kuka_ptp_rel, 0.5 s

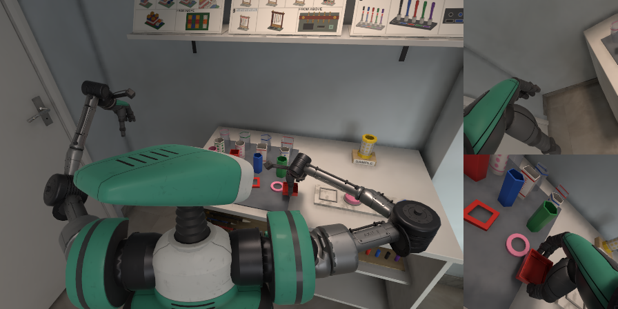R joints 121 84 -104 128 59 -69 62, 517 -309 59, 0 0 -100, 98 -21 0, 54, tips 15 13 124, 24 81 125, 7 81 125, -10 41 57, -21 41 52. L joints 105 43 -42 73 58 -97 16, 669 328 286, 0 0 -100, -100 0 0, 96, tips 15 12 123, 21 -106 124, 4 -106 125, -13 -107 122, -28 -104 102. Torso joints 116. Base. Camera -237 -103 784, 81 2 -59, -1 -100 -5

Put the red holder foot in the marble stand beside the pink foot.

R: PTP_REL {A1 -0.75, A2 11.62, A3 2.92, A4 -7.87, A5 4.82, A6 4.43, A7 -15.12}
R: GRIP(39.1)
R: SET_ring({ring_x 0.4, ring_y 1.6, ring_z -0.6})
L: PTP_REL {A1 0.57, A2 -0.12, A3 0.06, A4 -0.16, A5 -0.02, A6 -0.33, A7 -0.07}
SET_torso({t1 -2.3})
